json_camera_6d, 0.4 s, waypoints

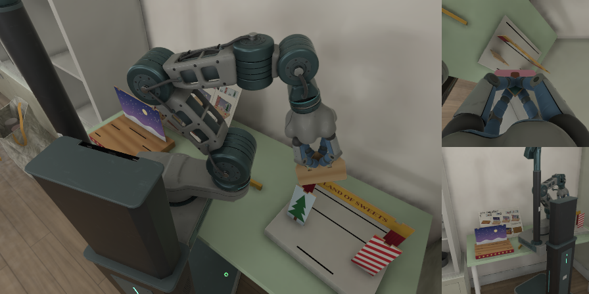R 232 26 620, 38 70 61, 57 35 -75, 6, tips 0 -11 157, 11 0 157, 0 14 156, -14 0 157. Base. Camera 809, 0 -71 -71
{"arm": {"position": [0.232, 0.026, 0.620], "rotation": [0.732, -0.628, 0.264, 0.568, 0.348, -0.746], "gripper": 0.006, "thumb": [0.000, -0.011, 0.157], "index": [0.011, 0.000, 0.157], "middle": [0.000, 0.014, 0.156], "ring": [-0.014, 0.000, 0.157]}, "base": [0.000, 0.000, 0.000]}

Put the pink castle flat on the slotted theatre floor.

{"arm": {"position": [0.189, -0.103, 0.668], "rotation": [0.360, -0.825, 0.435, 0.819, 0.055, -0.572], "gripper": 0.000, "thumb": [0.000, 0.000, 0.151], "index": [-0.007, 0.000, 0.147], "middle": [0.000, -0.001, 0.147], "ring": [0.004, 0.000, 0.147]}, "base": [0.000, 0.000, 0.000]}
